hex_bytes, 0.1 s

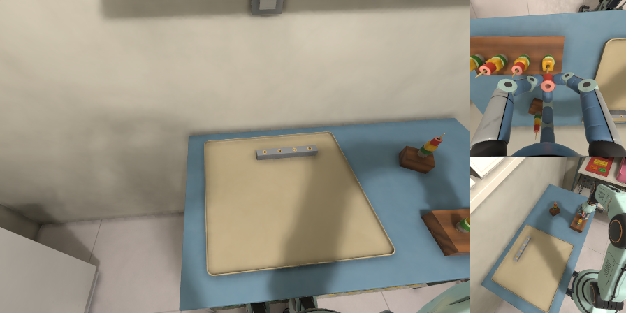R 660 476 219, 0 100 0, -89 0 46, 20, tips 0 -17 146, 16 9 146, -15 8 146. Base. Camera 1469, 0 79 62, 100 0 0

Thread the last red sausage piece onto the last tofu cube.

80080084C800800800F7F800800800800800800800800800800800800
